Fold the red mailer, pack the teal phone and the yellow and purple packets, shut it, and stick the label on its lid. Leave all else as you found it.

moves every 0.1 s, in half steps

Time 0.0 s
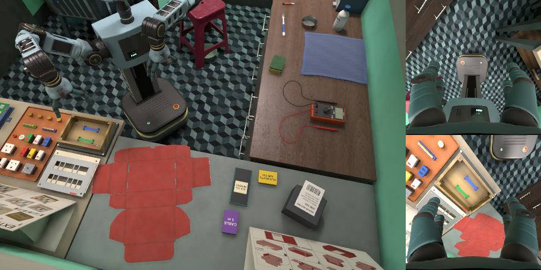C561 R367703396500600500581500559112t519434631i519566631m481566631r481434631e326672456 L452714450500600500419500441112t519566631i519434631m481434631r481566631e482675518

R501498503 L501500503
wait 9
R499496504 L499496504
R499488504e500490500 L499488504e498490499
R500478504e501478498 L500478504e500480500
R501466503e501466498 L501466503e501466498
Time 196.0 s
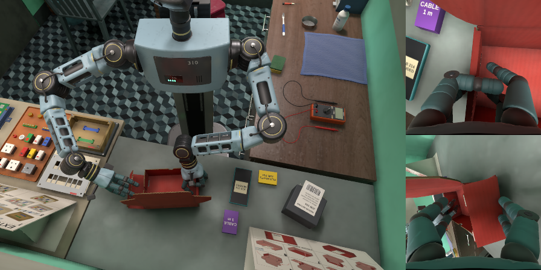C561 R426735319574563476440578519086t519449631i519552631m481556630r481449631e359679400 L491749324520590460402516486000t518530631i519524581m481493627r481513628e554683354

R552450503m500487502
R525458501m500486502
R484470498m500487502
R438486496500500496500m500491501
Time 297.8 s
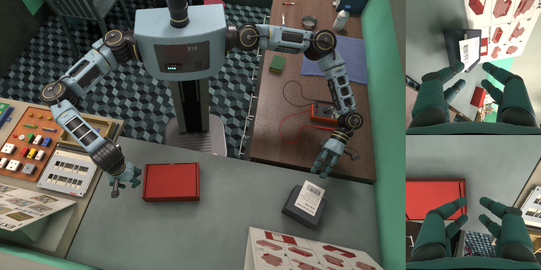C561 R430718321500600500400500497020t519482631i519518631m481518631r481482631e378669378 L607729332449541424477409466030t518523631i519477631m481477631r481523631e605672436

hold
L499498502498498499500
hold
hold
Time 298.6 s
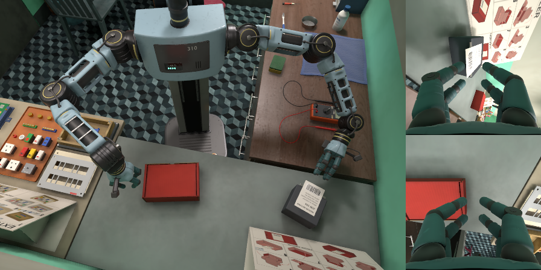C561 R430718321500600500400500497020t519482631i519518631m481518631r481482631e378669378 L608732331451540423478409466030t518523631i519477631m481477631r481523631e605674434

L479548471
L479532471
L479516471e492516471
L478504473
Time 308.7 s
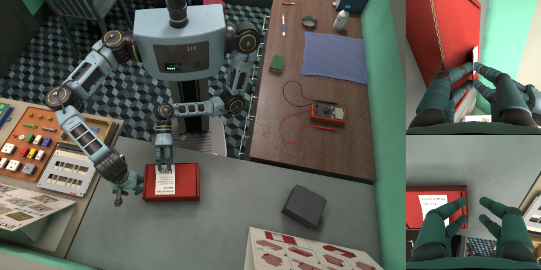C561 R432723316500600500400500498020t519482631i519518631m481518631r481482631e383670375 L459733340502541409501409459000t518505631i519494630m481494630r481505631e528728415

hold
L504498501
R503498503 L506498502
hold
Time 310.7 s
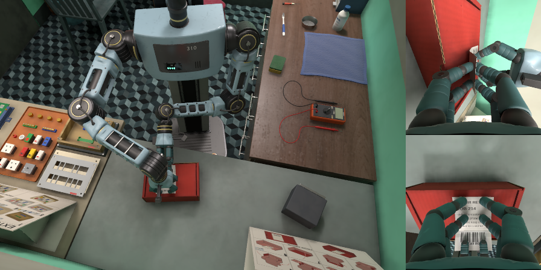C561 R460737322500600500400500498020t519482631i519518631m481518630r481483630e400677368 L459734340502541409501409459000t518505631i519493630m481493630r481505631e528728415

Lt500504499i500497500m500497500r500503500
R499514502498500499500r500498501
Lm500497500
Lt500504500i500497500m500498500r500503500
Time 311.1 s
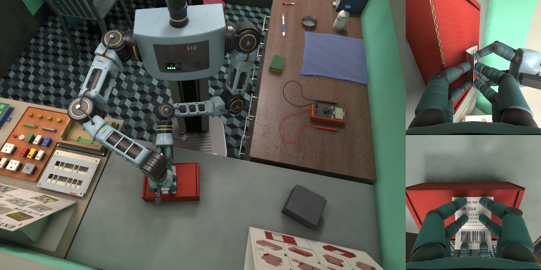C561 R460737322500600500400500498020t519482631i519518631m481518631r481482631e399678368 L459733340502541409501409459005t518509630i519488631m481489631r481508631e528728415

Rm500501501r500498501 Lt500506500i500499499m500499499
Lt500507501i500502499m500500499r500503500
Rr500497502 Lt500508502i500506498m500501500r500503500
Lt500508501m500502500r500504500
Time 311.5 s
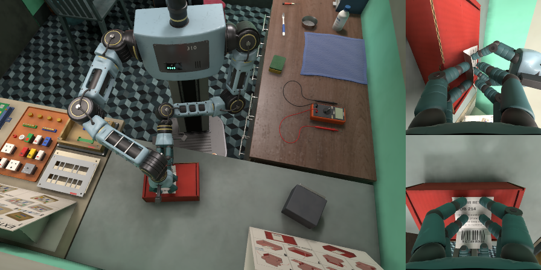C561 R460737322500600499400500498020t519482631i519518631m481518631r481482631e399678368 L459733340502541409501409459015t518517631i519486631m481489630r481511631e528728415

Rt500500501 Lt500508501i500507498r500504501
Ri500501501m500501501 Lt500507500r500504500
Lt500506500i500507497r500505500
Rr500496501 Lr500504500
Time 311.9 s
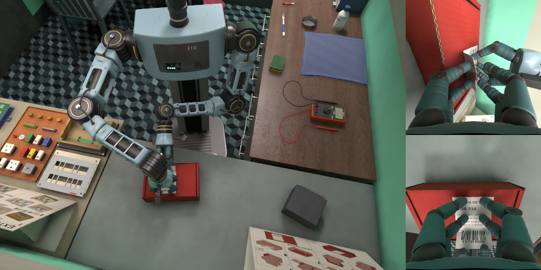C561 R460737322501600500400501498020t519482631i519518631m481518631r481483631e399678368 L459733340502541409501409459021t518526631i519489631m481491630r481516632e528728415

R499514502t500499500m500501501 Lr500505500
Li500506497r500505501
Rr500496501 L500498500500502496500r500506501
R499516502i500501501r500496501 L501498498500504489500i500506498r500506501
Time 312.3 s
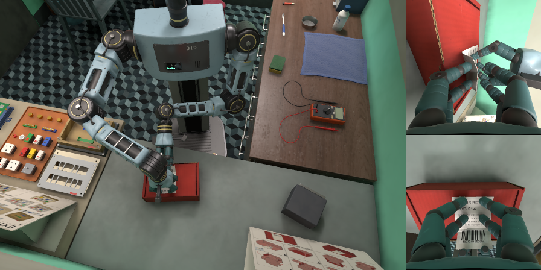C561 R460737322500600500400500498020t519481631i519518631m481518631r481482631e399678368 L459733340502541409500409459022t518527631i519490630m481491630r481521632e528728415

Rm500502501 L501496498501508481500i500506498r500505500
Rr500496501 L499494497502512473500r500505500
Rr500496501 L500494496501516464500i500504498r500504500
L498494493500518460500t500501500i500498501m500499501r500503500
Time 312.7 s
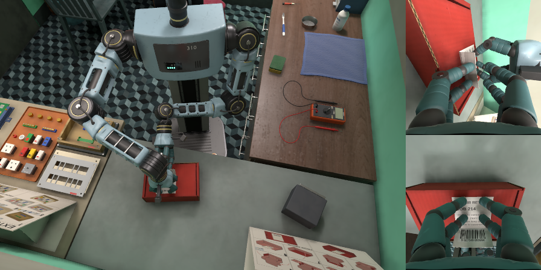C561 R460737322500600499400500498020t519481631i519518631m481518631r481481631e399678368 L459732339502541409482410460017t518527631i519494629m481491630r481527632e529727412

Ri500502501 L496496494501518458500t500502500i500496502r500503499
L496494494501518458500i500496502
L496496499501516464500i500497501m500499500
Rt500500501 L497496503t500501500i500498501
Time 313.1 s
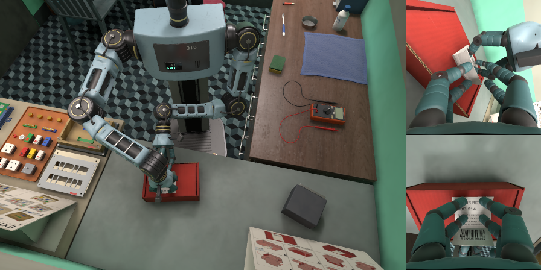C561 R460737322500600499400500498020t519481631i519518631m481518631r481481631e399678368 L458732339502540409458417463023t518529631i519490631m481489631r481530632e529725409

L499498508
Rm500503501 L500500513
Ri500502501 L501500515
Rr500498500 L500500517
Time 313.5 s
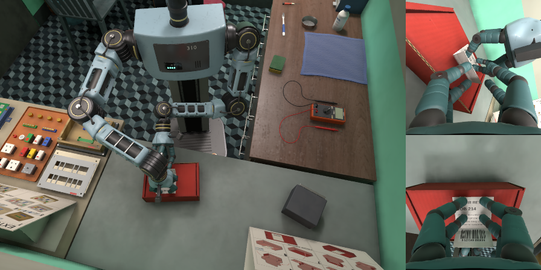C561 R460737322500600499400500498020t519482631i519518631m481519631r481481631e399678368 L458731341502540409456418463024t518529631i519489631m481489631r481530632e529725409

R499516502 L500500517
L500500517
Rt500499500 L501500513
hold
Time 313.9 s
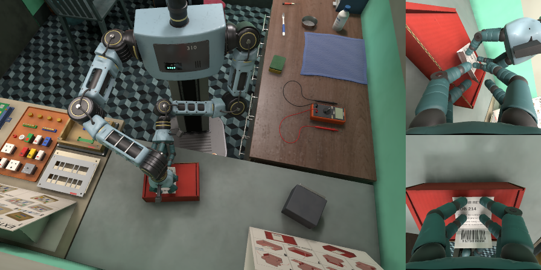C561 R460737322500600499400500498020t519482631i519519631m481519631r481479631e399678368 L458731343502540409456418463024t518529631i519489631m481489631r481530632e529725410

Rt500498500r500500501
Rr500501500
Rm500502500
Rr500502500
R499516502
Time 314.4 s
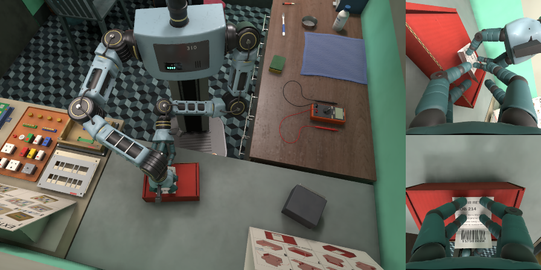C561 R460737322500600499400500498020t519482631i519519631m481519631r481480631e399678368 L458731344502540409456418463024t518529631i519489631m481489631r481530632e529725410

hold
Rt500498501m500501501r500503500 L500502500
hold
L498502499
Rr500503500
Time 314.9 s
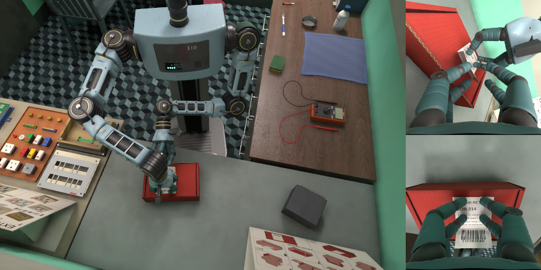C561 R460737322500600499400500498021t519482631i519519631m481519631r481480631e399678368 L457732344502540409456418463024t518529631i519489631m481489631r481530632e529725410

Rr500503500
Rr500504500
Rm500500501
Ri500501502 L502500501501498503500
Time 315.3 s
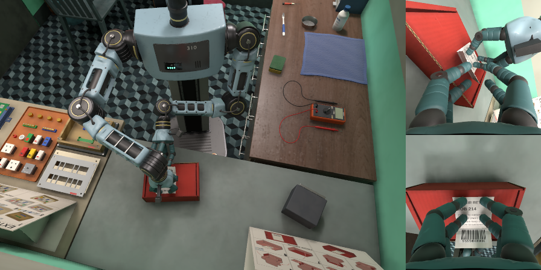C561 R460737322500600499400500498021t519482631i519519631m481519631r481481631e399678368 L457732344502540409456418463024t518529631i519489631m481489631r481530632e529725410

L504498508500492517500
L504494517501486532500
L506492524498480544500
Ri500502501m500501500 L507488528498478551500
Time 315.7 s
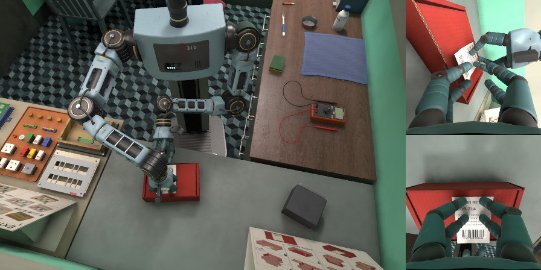C561 R460737322500600499400500498021t519481631i519518631m481518631r481483631e399678368 L458731346502541409471413460024t518529631i519489631m481489631r481530632e529727413

L507480533499478549500
Rr500500499 L507468537499480542500
Ri500502501r500499500 L504452540500486530500
L502442539
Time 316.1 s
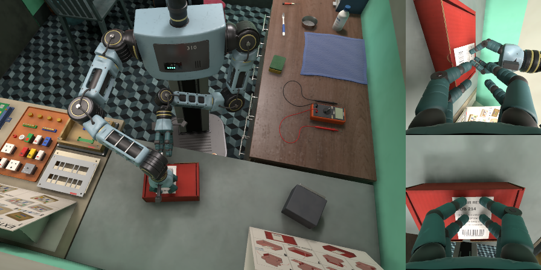C561 R460737322500600499400500498021t519481631i519518631m481519631r481483631e399678368 L459725353502541409500409459024t518529631i519489631m481489631r481530632e528729418

Rt500499501r500498500 L500454528
hold
Rr500498500
Ri500502501
hold
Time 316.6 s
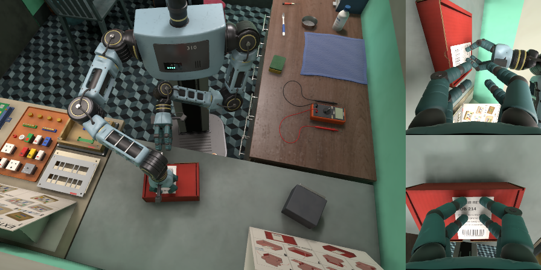C561 R460737322500600498400500498021t519482631i519518631m481519631r481482631e399678368 L459720356502541409501409459024t518529631i519489631m481489631r481530632e526729418

hold
R499500502
R500484506m500499500
R499480521
R499484538i500501500
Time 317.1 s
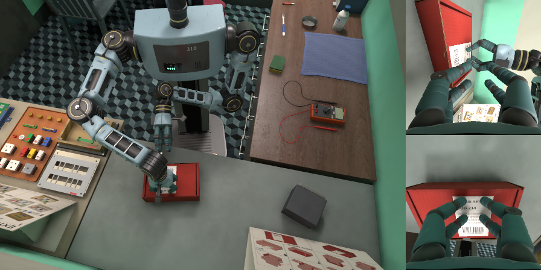C561 R460737322500600499400500498022t519481632i519519632m481519631r481481631e398677368 L459721355502541409501409459024t518529631i519489631m481489631r481530632e526729418

R499504536t500501499i500499499
R500522523
R501524509
R501512503
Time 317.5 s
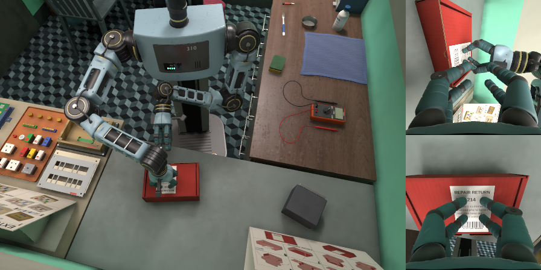C561 R460737327500600499400500498021t519482631i519519631m481518631r481481631e396678369 L459720355502541409501409459024t518529631i519489631m481489631r481530632e526729418

R502494501
R501482503
R501480513 L501500503
R500486523
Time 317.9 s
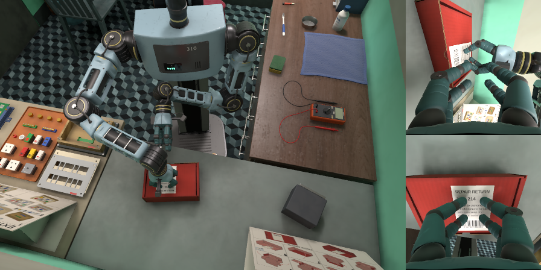C561 R460736327500600500400500498021t519482631i519519631m481518631r481481631e396677369 L459720355502541409501409459024t518529631i519489631m481489631r481530632e526729418

R500508523
R501524515
R502524505
R501512503
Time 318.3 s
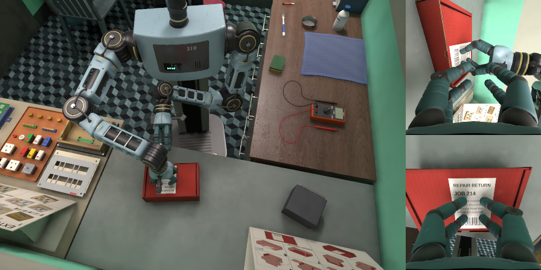C561 R459738330500600500400500498021t519482631i519519631m481518631r481481631e394678370 L459720355502541409501409459024t518529631i519489631m481489631r481530632e526729418

R502494501
R500480504
R500478517
R501486532
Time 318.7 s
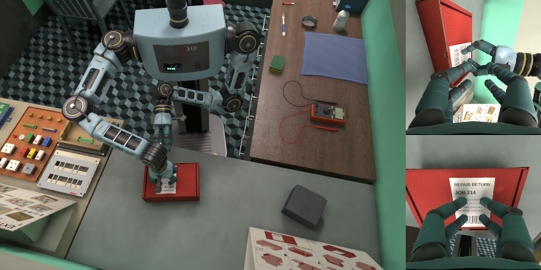C561 R459736330500600500400500498021t519482631i519519631m481518631r481481631e394677370 L459721355502541409501409459024t518529631i519489631m481489631r481530632e526729418

R501508530
R501524520
R502524507
hold
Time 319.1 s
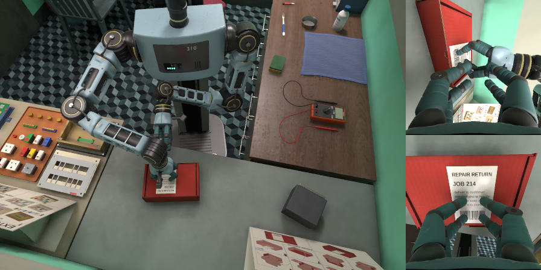C561 R459738334500600500400500498021t519482631i519519631m481518631r481481631e392678371 L459720355502541409501409459024t518529631i519489631m481489631r481530632e526729418

R501508503
hold
hold
R502480501t500491501i500507501m500507500r500493500
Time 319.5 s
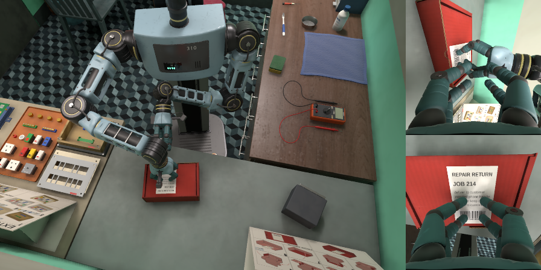C561 R459738334500600499400500498021t519482631i519519631m481518631r481481631e392678371 L459720355502541409501409459024t518529631i519489631m481489631r481530632e526729418

R499450502t500490501i500508501
R489420500t500492500
R471408502t500498500i500503500
R438412500t500501500
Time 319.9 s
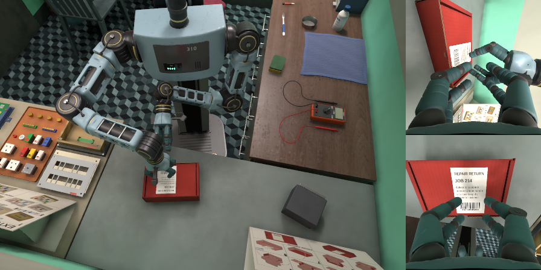C561 R457726334500600499400500498037t519473631i519526631m481525631r481475631e390674371 L459720355502541409501409459024t518529631i519489631m481489631r481530632e526729418

R404424498t500502500i500499500
R384430495
R380438495
R413456497
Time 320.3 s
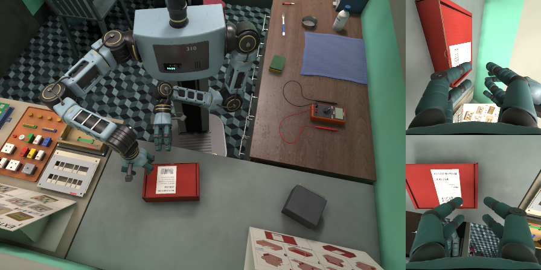C561 R438714333501600499400501498035t519474631i519525631m481525631r481474631e378669378 L458720355502541409501409459024t518529631i519489631m481489631r481530632e526729418

R454476502
hold
hold
R502498501
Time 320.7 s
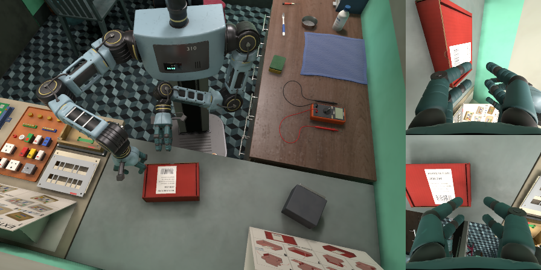C561 R434712333500600500400500498034t519475631i519525631m481525631r481474631e375668380 L459720355502541409501409459024t518529631i519489631m481489631r481530632e526729418

hold
hold
hold
hold
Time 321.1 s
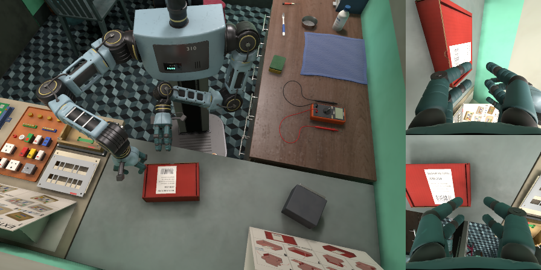C561 R434712333500600500400500498034t519475631i519525631m481525631r481474631e375668380 L459720355502541409501409459024t518529631i519489631m481489631r481530632e526729418

hold
hold
hold
hold
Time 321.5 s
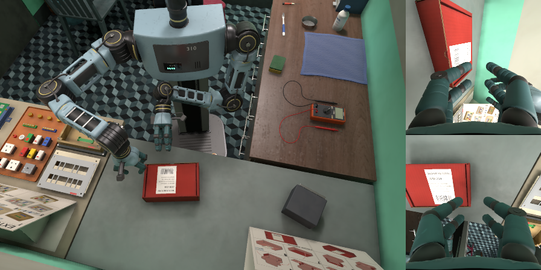C561 R434712333500600500400500498034t519475631i519525631m481525631r481474631e375668380 L459720355502541409501409459024t518529631i519489631m481489631r481530632e526729418

done
